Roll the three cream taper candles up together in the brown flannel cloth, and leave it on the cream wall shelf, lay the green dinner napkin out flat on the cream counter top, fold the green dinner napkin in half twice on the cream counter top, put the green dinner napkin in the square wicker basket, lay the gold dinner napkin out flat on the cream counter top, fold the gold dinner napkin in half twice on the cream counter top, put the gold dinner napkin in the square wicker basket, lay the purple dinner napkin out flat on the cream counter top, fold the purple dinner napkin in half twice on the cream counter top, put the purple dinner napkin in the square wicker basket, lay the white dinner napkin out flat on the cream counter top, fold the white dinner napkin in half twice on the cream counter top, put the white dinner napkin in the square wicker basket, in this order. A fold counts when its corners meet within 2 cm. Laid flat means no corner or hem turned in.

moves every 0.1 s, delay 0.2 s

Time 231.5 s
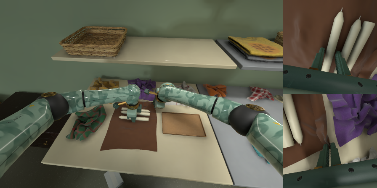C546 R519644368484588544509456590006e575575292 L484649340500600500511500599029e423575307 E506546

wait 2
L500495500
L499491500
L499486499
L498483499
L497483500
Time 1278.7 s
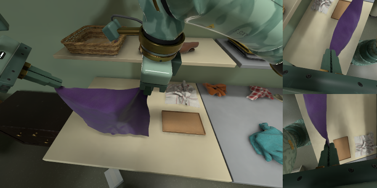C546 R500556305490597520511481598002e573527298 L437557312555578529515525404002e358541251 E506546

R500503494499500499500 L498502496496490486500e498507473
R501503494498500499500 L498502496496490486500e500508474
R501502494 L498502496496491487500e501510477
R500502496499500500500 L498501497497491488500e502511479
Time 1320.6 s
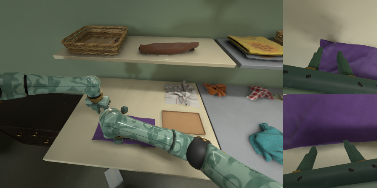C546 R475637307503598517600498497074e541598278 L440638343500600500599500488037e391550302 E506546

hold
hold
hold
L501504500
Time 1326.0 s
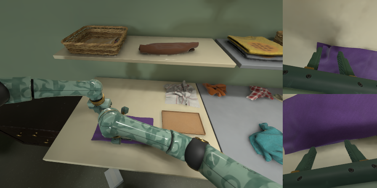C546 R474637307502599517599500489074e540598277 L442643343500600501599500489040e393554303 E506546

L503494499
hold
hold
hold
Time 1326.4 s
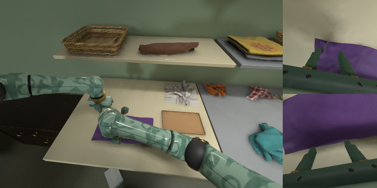C546 R474637307502599517599500489074e540598277 L444638343500600501599500489045e393551303 E506546

L498503500500500500491
L496507501500500500483
L494511502
L492512502500500500491
L493511502
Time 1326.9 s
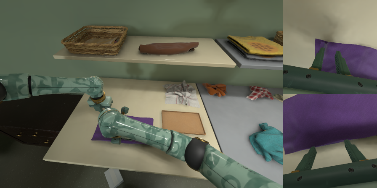C546 R474637307502599517599500489074e540598277 L443640343500600500599500489028e393552303 E506546

L495508502
L497504500
L499502499e502499502
L500502500
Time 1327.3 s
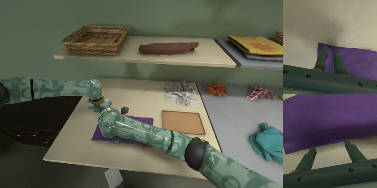C546 R474637307502599517599500489074e540598277 L440645344500600500599500489019e393555302 E506546

L501504500
L500507500
L500509500
L501508499
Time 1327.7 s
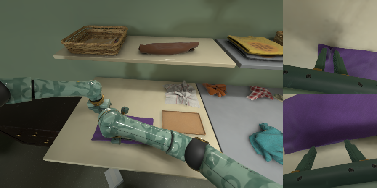C546 R474637307502599517599500489074e540598277 L440646344500600500599500489019e393555303 E506546

L501505499
L500502500
hold
hold
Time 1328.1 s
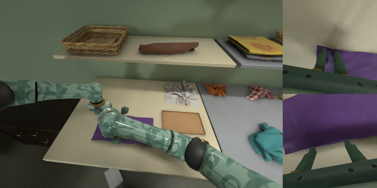C546 R474637307502599517599500489074e540598277 L440650344500600500599500489019e394557303 E506546

L500501499
L500501500500500500503
L499501500
L498501500500500500504
hold
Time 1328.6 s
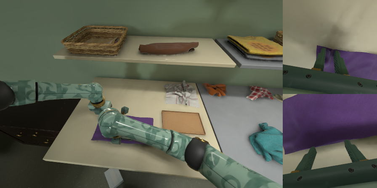C546 R474637307502599517599500489074e540598277 L440650344500600500599500489022e394557303 E506546

L497501500500500500503
L497501500
L497501499500500501504
L497501499
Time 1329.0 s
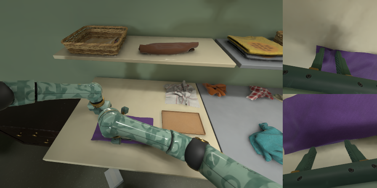C546 R474637307502599517599500489074e540598277 L439650344500600500599500489029e394557303 E506546

L498501500500500500500
hold
hold
hold
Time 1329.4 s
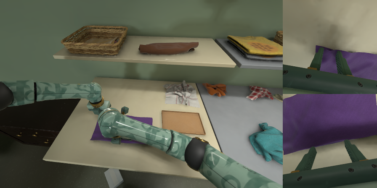C546 R474637307502599517599500489074e540598277 L439650344500600500599500489032e393557302 E506546

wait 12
L499501499500500500503
L499501499500500500503
L498501500
hold
L498501500500500500503
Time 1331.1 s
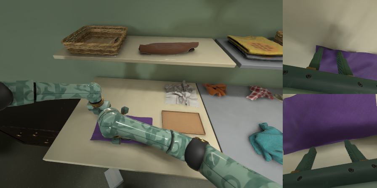C546 R474637307502599517599500489074e540598277 L438650344500600500599500489035e393557302 E506546

hold
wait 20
L499499499
L499497499
L500494500
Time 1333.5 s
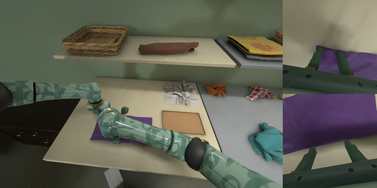C546 R474637307502599517599500489074e540598277 L438650344500600500599500489038e393557302 E506546

L501491500500500500505
L503490499
L505489498500500500506
L508487498
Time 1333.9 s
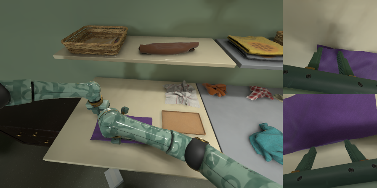C546 R474637307502599517599500489074e540598277 L438647344500600500599500489043e392556302 E506546

L511487497500500500505
L513487497
L513488497500500500506
L511491497
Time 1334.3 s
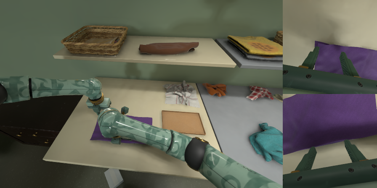C546 R474637307502599517599500489074e540598277 L441642343500600500599500489054e392553302 E506546

L507494498
hold
hold
hold
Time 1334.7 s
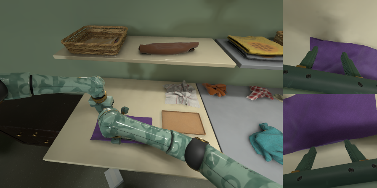C546 R474637307502599517599500489074e540598277 L445638342500600500599500489060e394551304 E506546

R499499500 L505499499500500500503
L512499498500500500505
R498500501 L519500497e513497508
R497500501 L525500496500501500503
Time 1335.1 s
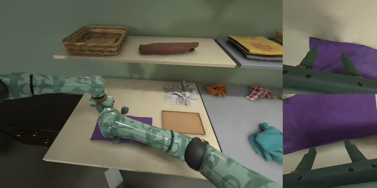C546 R474637307502599517599500489074e540598277 L446638342500600500599500489063e394551304 E506546

R496499501 L530499496
R496499501 L533499496500500500503
R497500501 L532499496
R497500501 L528500496500500500503
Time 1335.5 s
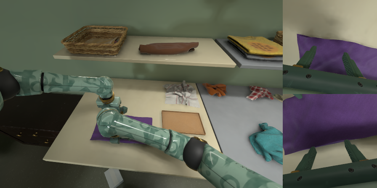C546 R472637308502599517599500489074e538597277 L457638341500600500599500488068e401551308 E506546

L521500496
R498499500 L514499497
L507499499
hold
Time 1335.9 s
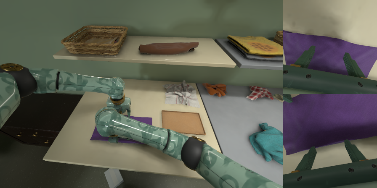C546 R471637308502599517599500489074e537597277 L469638339500600500599500488074e410552311 E506546

hold
hold
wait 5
R500504500 L500503499
R500508501 L500508499
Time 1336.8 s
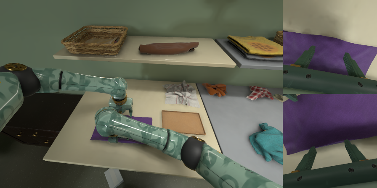C546 R471637308502599517599500489074e537597277 L470638339500600500599500488074e412552312 E506546

R499513502 L500513500
R499516502 L500515500
R499517501 L500516500
R499515501 L499515500
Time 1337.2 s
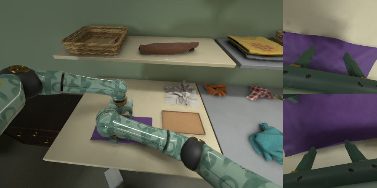C546 R471641309502599517599500489074e537597277 L470642339500600500599500488074e412554312 E506546

R500512500 L500512499
R500509500 L500509500
R500507500 L500507500
R500506500 L500505499
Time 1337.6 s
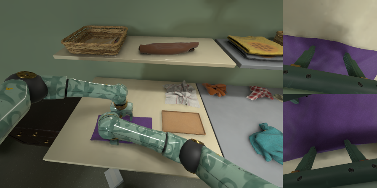C546 R470647310502599517599500489074e536598276 L470648339500600500599500488074e414558311 E506546

L500503499
hold
hold
R500503499500501500490 L500503499500500500490
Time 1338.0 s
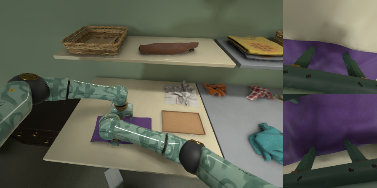C546 R470649310502598517599500489074e536598276 L470650339500600501599500488074e414559311 E506546

R500503499500501500490 L500503499500500500490
hold
R501503500500500500503
R501503500500500500493 L500503500499500500492
R501503500500500500490
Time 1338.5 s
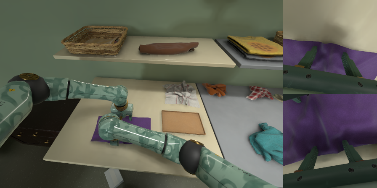C546 R470649310502598517599500488064e536598275 L470650339500600501599500488065e414559311 E506546

L499503500500500500503
hold
R501503500499500500493 L499503500500500500494
hold
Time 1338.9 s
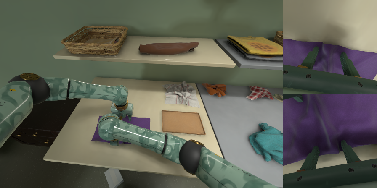C546 R470649310502598518599500489057e536598276 L470650339500600500599500488057e414559311 E506546

L499503500500500500494
hold
hold
hold
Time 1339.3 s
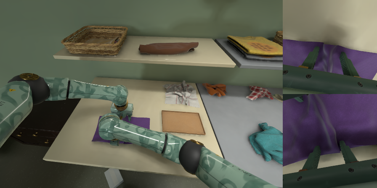C546 R470649310502599517599500489050e536598276 L470650339500600500599500488051e414559311 E506546

R501503500500500500492 L500503500500500500490
L500503500500500500490
L499503499500500500504
hold
hold
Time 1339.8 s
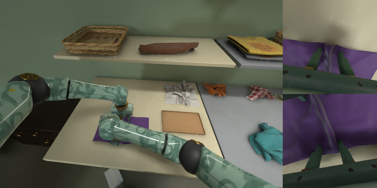C546 R470649310502598517599500489042e536598276 L470650339500600501599500488041e414559311 E506546

R500503500500500500503
R500503500500500500493 L499503500499500500490
R501503500500500500490 L499503500499500500490
hold
